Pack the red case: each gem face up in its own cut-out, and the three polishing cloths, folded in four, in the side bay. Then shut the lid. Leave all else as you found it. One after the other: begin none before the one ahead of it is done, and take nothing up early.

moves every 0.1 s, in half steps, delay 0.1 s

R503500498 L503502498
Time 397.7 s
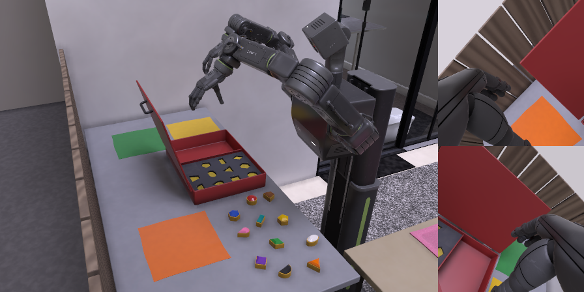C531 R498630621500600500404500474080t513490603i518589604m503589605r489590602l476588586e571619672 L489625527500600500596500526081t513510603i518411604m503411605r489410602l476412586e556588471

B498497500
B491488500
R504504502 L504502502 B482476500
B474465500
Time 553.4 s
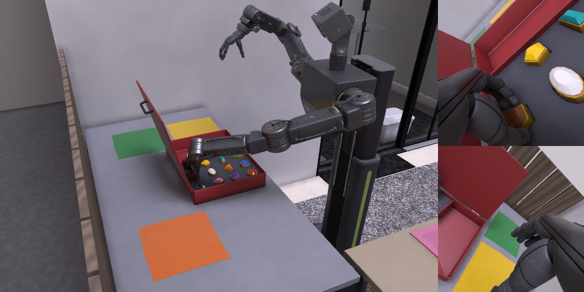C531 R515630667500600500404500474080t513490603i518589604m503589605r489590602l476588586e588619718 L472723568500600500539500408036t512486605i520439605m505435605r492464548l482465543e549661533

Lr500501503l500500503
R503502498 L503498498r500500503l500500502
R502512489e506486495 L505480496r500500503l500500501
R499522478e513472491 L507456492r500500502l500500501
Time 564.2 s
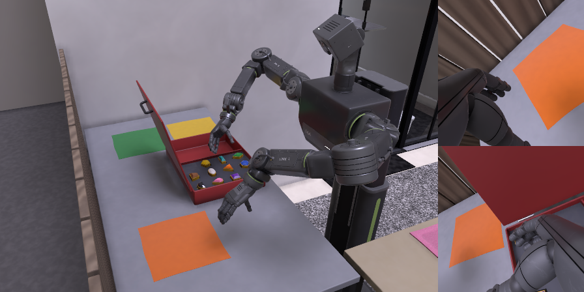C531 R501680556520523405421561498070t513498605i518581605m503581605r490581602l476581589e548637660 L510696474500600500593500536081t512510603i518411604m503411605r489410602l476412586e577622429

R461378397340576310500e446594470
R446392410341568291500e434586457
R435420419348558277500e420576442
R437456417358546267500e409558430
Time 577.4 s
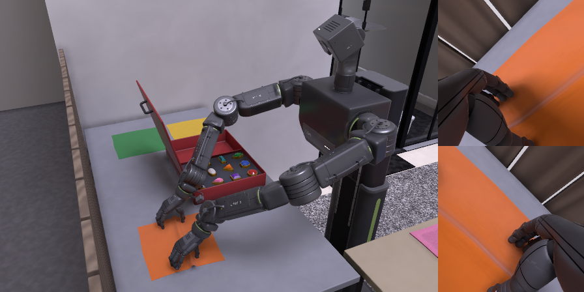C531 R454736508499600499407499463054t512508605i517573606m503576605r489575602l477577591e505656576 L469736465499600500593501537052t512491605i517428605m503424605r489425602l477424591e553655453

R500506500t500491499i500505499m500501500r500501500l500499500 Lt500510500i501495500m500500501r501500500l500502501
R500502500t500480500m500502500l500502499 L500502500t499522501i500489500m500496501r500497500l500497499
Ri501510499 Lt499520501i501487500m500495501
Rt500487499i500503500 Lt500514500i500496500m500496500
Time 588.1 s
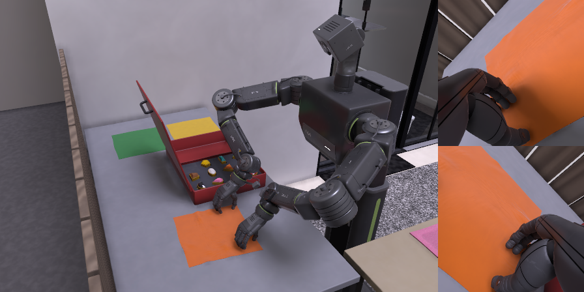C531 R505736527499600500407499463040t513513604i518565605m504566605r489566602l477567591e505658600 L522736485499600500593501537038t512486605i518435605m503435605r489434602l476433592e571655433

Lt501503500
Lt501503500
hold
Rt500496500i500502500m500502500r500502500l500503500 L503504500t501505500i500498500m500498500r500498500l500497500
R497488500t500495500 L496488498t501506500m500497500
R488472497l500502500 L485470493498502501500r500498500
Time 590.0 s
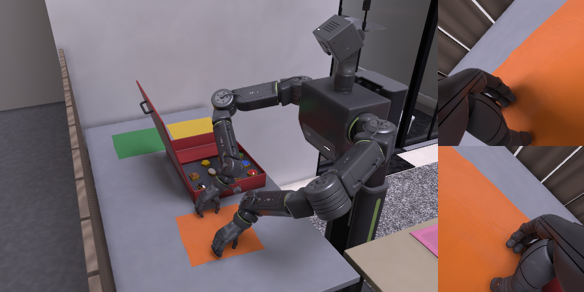C531 R487736521499600499404499470044t513511604i518567605m503567605r489568602l477570591e504656595 L502736476499600499595501530044t512489605i518433605m503432605r489432602l476430592e567652435

hold
Rt500501500 L502504499
R500504500
R501506502
Lt500499500
hold
L500506500
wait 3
Rt500505500i500495500m500495500r500495500l500494500 Lt500495500i500505500m500505500r500505500l501506500
hold
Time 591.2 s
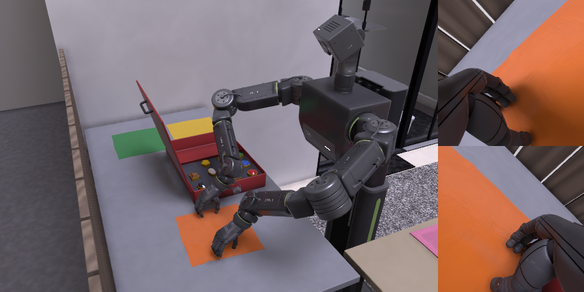C531 R487736521499600499404499470044t513511604i518567605m504567605r489567602l477570592e504657595 L502736476499600499595501530044t513489605i518433605m503433605r489432602l476431592e567652435

Ri500495500m500495500r500494500l500494500 Li500505500m500505500r500505500l500505500
Rt500505500i500495500m500495500r500494500l500494500 Lt500495500i500504500m500505500r500506500l500505500
R500506500i500496500m500495500r500494500l500495500 Li500504500m500505500l500505500
Rt500505500i500496500m500495500r500494500l500495500 Lt500495500i500504500m500505500r500506500l500505500
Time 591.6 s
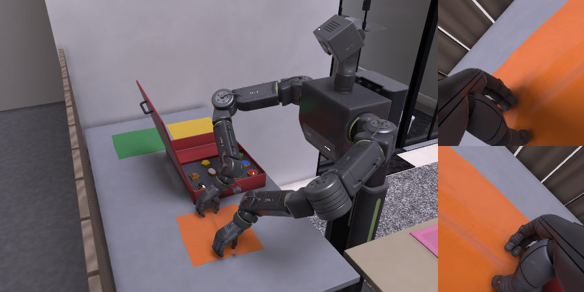C531 R487736521499600499404499470032t513514605i518559605m504560605r489558602l477560592e504657595 L502736476500600499595501530033t512486605i518440605m503440605r489441602l477439592e567652435

Rt500505500i500496500m500495500r500494500l500495500 Lt500495500i500504500m500505500r500506500l500505500
Rt500505500i500496500m500495500r500494500l500495500 Lt500494500i500504500m500505500r500506500l500505500
Rt500506500i500496500m500495500r500494500l500495500 Lt501494500i500504500m500505500r500506500l500505500
Rt500506500i500496500m500495500r500494500l500495500 Lt501494500i500504500m500505500r500506500l500505500
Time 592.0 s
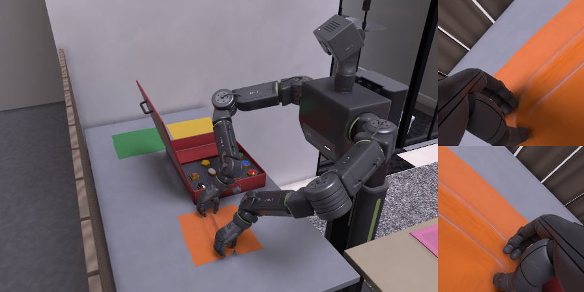C531 R487736521499600499404499470024t512518605i518554605m504554605r489551603l477554592e504657595 L502736476500600499595501530024t512482605i518445605m503446605r489448602l477446592e567652435

Rt500506500i500496500m500495500r500494500l500495500 Lt501493500i500504500m500505500r500506500l500505500
Rt500507500i500495500m500495500r500494500l500495500 Lt500493500i500504500m500505500r500506500l500505500
Rt500507500i500495500m500494500r500494499l500495500 Lt500493500i500504500m500505500r500506500l500505500
Rt500507500i500495500m500494500r500494499l500495500 Lt500493499i500505500m500505500r500506500l500505500
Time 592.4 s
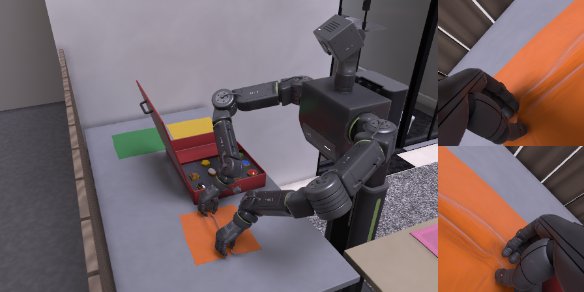C531 R487736521499600499404499470012t512524605i518549605m504548606r489543602l477547592e504657595 L502736476500600499595501530013t512477605i518450605m503453605r489456603l477452592e567652435

Rt500507500i500495500m500494500r500495500l500495500 Lt501492499i500505500m500505500r500506499l500505500
Rt500507499i500495500m500494499l500495500 Lt501492500i500505500m500506500l500505500
Rt500508499i500495499m500494499l501495500 Li500506500m500506500l501505500
Rt500508500i500494499m500495500 L503506500t500498499i500506499m500505499
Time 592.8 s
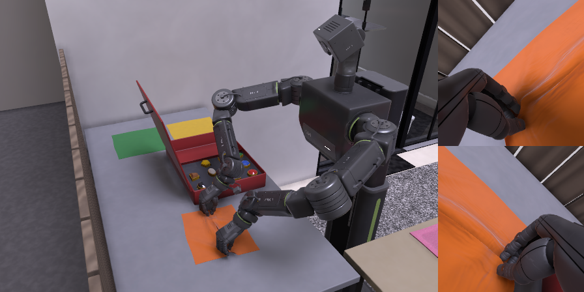C531 R487736521499600499404499470001t513529605i518544606m503542605r489539603l476541592e504657595 L502736476499600499595501530001t512471605i518455606m503459606r489461602l476458592e567652435

Rt500502500 Lt500499499i500506498
Rt500502499i500494498 Lt501491498i500503499
R501508502t500514496i499493498m500496498 Lt501483495i499507497m501503498
Rt502523492i498490496m500495497 Lt503475490i498511495m501505497
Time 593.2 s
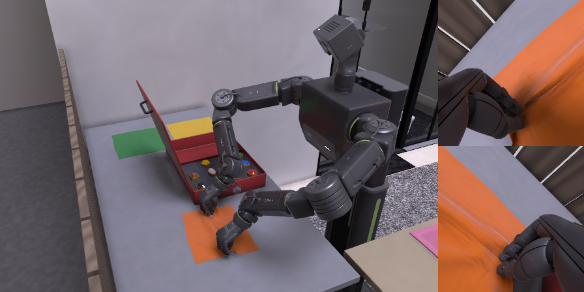C531 R487736521499600499404499470000t513529606i519543606m503539606r489539603l477539592e504656595 L502736476499600499595501530000t513470605i518457606m503460606r489461602l477460592e567652435

Rt503530488i498486494m501493496 Lt503474489i498513494m501507496
hold
hold
hold
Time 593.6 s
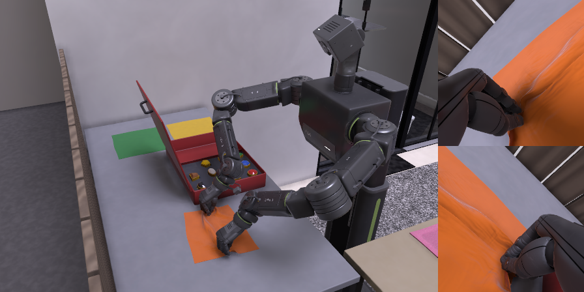C531 R487736521499600499404499470000t511537604i515541605m504536605r489538602l477539592e504657595 L502736476499600499595501530000t513467605i517457605m504459606r489461602l477460592e567652435

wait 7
R501500502 L501500502
R501492502 L501494502
R501484502 L501484502
R503474500 L500476500
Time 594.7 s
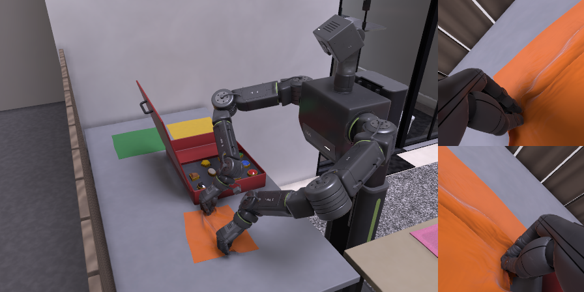C531 R487735521499600499404499470000t511537604i515542605m504536605r489538602l477539592e504656595 L502735476499600499595501530000t513466604i517457606m504459606r489461602l477460592e567651435

R503466500 L501466502
R503464500 L503462500
R501472502 L503470500
hold
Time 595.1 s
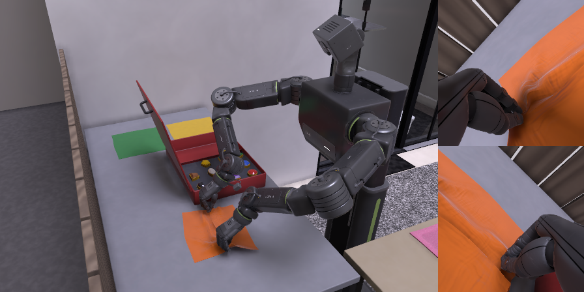C531 R487730521499600499404499470000t511537604i515542605m504536605r489538602l477539592e504654597 L502730476499600499595501530000t514465604i517457606m504460606r489461602l477460592e568648434

Rt501501500i503499500m500505501r500504500l500503500
Rl500504500
R502500499t501503499i502497499m500504500
Rt501507498i500493498m500501500
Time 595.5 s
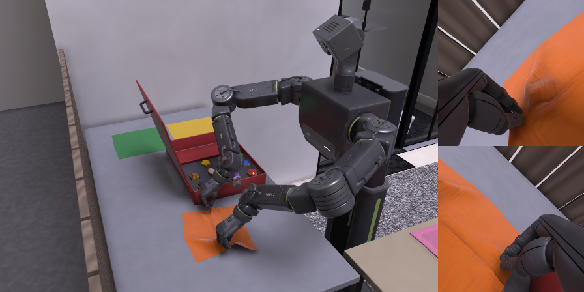C531 R487729521499600499404499471000t513537604i518544606m504539605r489542602l477542592e504653597 L502729476499600499595501530000t514465604i517457606m504460606r489461602l477460592e568648433

Rt501512495i499491496m500499499
Rt501513494i499490496
Rt501511495
Rt502514494i498488496m500498499
Rt502516493i497487495m500497499
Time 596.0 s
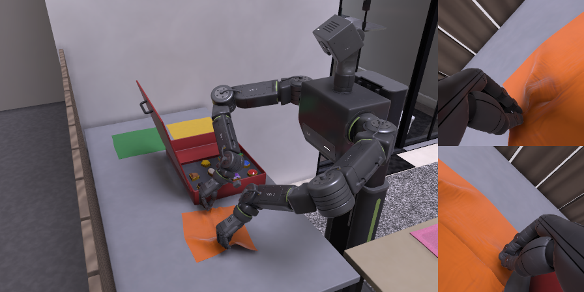C531 R487729521499600499404499471000t513540603i519544606m504539604r489542602l477543592e504653597 L502729476499600499595501530000t514465604i517457606m504460606r489461602l477460592e568648433

Rt502514494i497488496
Rt501504498i499493498m500500499
Rt501500500i500496499m500502501
Rt501502499i499495498m500501500
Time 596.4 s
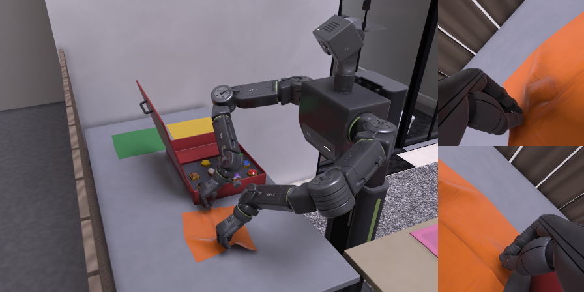C531 R487729521499600499404499470000t512539604i518543606m503540604r489542602l477543592e504653597 L502729476499600499595501530000t514465604i517457606m504460606r489461602l477460592e568648433

Rt502508497i499493498m500499500
Rt502512495i499491496m500498499
Rt502514494i499489496m500498499
Rt502512495
Ri498490496
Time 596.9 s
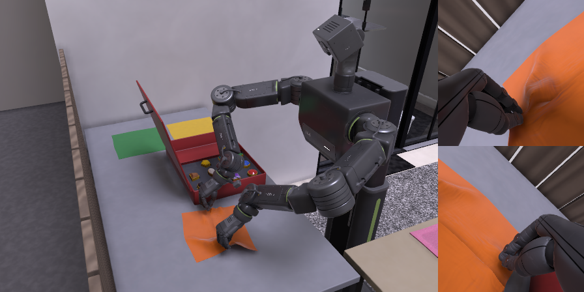C531 R487729521499600499404499471000t512541603i519543606m503540604r489542602l477543592e504653597 L502729476499600499595501530000t514465604i517457606m504460606r489461602l477460592e568648433

Rt501497501i498498499m500502501
Rt501497501
hold
Rt502507497i499495498m500500499
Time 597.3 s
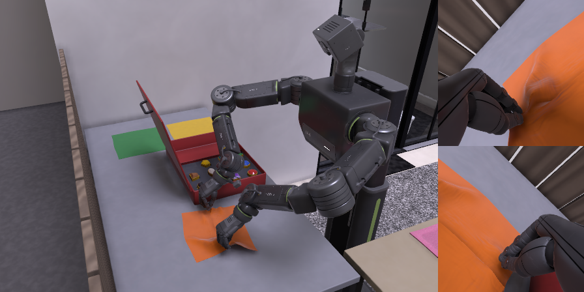C531 R487729521499600499404499470000t511539603i518542605m503540604r489542602l477543592e504653597 L502729476499600499595501530000t514465604i517457606m504460606r489461602l477460592e568648433

Rt502508497
Rt502510496i499494497m500499499
Rt503513495i499492497m501498500
Ri499492497m501498500
Rt503510496i499493497
Rt502506498i500495498m500499499
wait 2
Rt502502499i499498499m500501500
Rt501500500
Rt502503499i499497499m500499500
Rt503511496i499494497m500498499
hold
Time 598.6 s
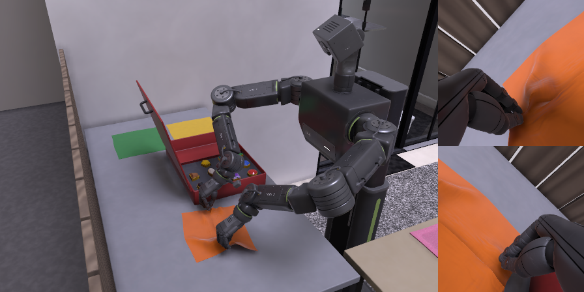C531 R487729521499600499404499470000t511538604i518542605m503541605r489542602l477543592e504653597 L502729476499600499595501530000t514465604i517457606m504460606r489461602l477460592e568648433

Ri499492497
Rt503513494i498489496m501497498
Ri498489496
Rt502507497i499493497m500498499
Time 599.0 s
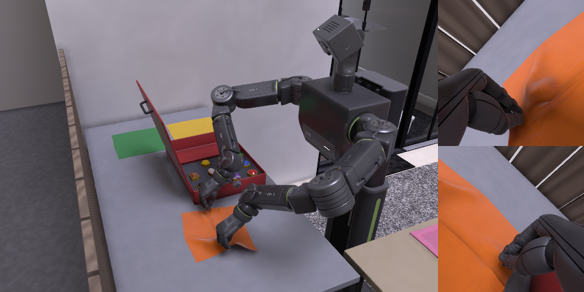C531 R487729521499600499404499470000t511541603i518543606m503541605r489542602l477543592e504653597 L502729476499600499595501530000t514465604i517457606m504460606r489461602l477460592e568648433

Ri499493497
hold
Rt503507497m501498499
Ri500495498
Rt503508497i500494498
Rt503511496i499493497m500497499
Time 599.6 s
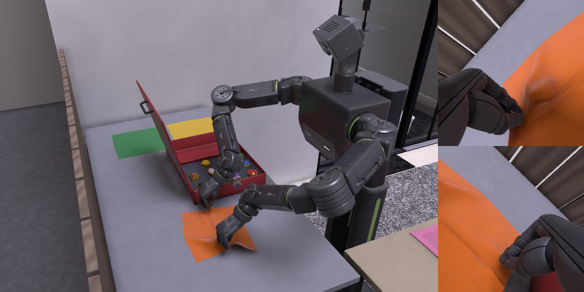C531 R487729521499600499404499471000t511540603i518541605m503541605r489542602l477543592e504653597 L502729476499600499595501530000t514465604i517457606m504460606r489461602l477460592e568648433

Rt503508497i499495498m500498499
Rt503508497i499493498m500497499
Rt503510496i499491497
Rt502506498i499493498m501498499
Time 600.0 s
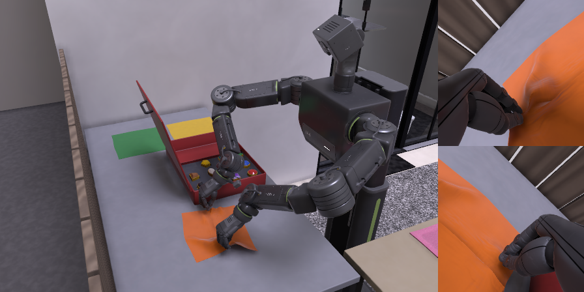C531 R487729521499600499404499470000t511541603i518542606m503541605r489542602l477543592e504653597 L502729476499600499595501530000t514465604i517457606m504460606r489461602l477460592e568648433

Rt502500500i499497499m501500500
Rt502499500i499498499
Rt502501500
Rt502508497i499494498m500498499
Rt502509497i499494498
Rt502506498i499496498
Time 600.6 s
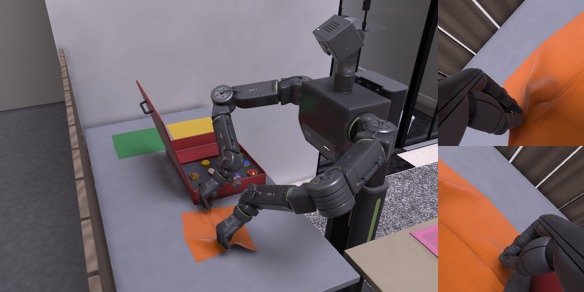C531 R487729521499600499404499470000t511540603i518542605m503541605r489542602l477543592e504653597 L502729476499600499595501530000t514465604i517457606m504460606r489461602l477460592e568648433

Rt502504499
Rt502503499i499496499m500499499
Rt502502499i500497499
hold
Rt502508497i499493497m500497498
Rt503513495i498490496m501496498
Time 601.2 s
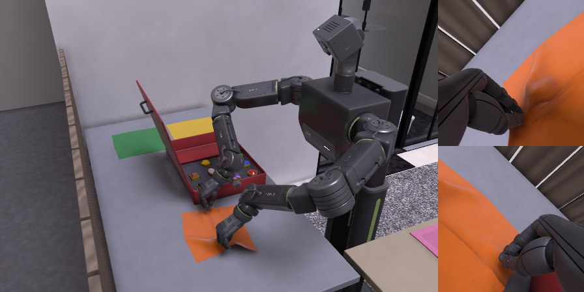C531 R487729521499600499404499471000t511540603i519542606m503541605r489542602l477543592e504653597 L502729476499600499595501530000t514465604i517457606m504460606r489461602l477460592e568648433

Rt503514494i498490496m501496498
Rt503511495i499491496
Rt502506498i499494498m500497499
Rt502507497i499494497
Rm500497498
Rt502505498i499494498
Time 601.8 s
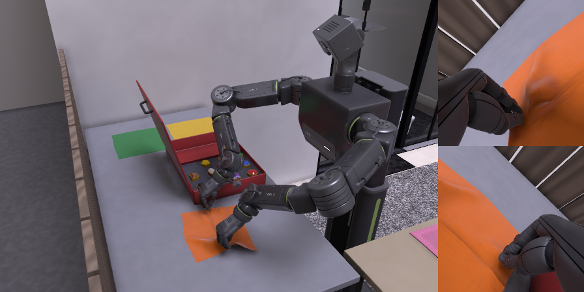C531 R487729521499600499404499471000t511541603i519542605m503542605r489542602l477543592e504653597 L502729476499600499595501530000t514465604i517457606m504460606r489461602l477460592e568648433

Rt503510496i498492497m501496498
Rt503511495
Rt502506498i499494498m500497499
hold
Rt502504499i499495498
Rt502497501i499499500m501499500
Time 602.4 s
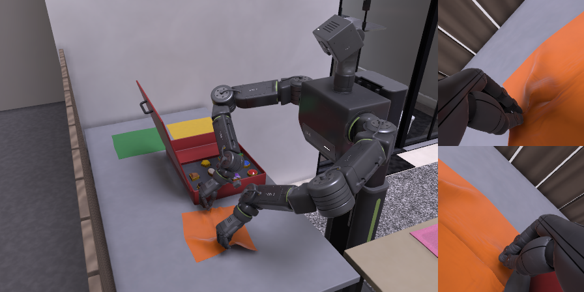C531 R487729521499600499404499470000t511541603i518542605m503542605r489542602l477543592e504653597 L502729476499600499595501530000t514465604i517457606m504460606r489461602l477460592e568648433

Rt502496501i499500500m501500500
Rt502499500i499499499m501499499
Rt502502499i499497499
Rt502507498i499494498m500497499
Rt503509496i499493497m500497498
Rt503507497i499494497m500497498
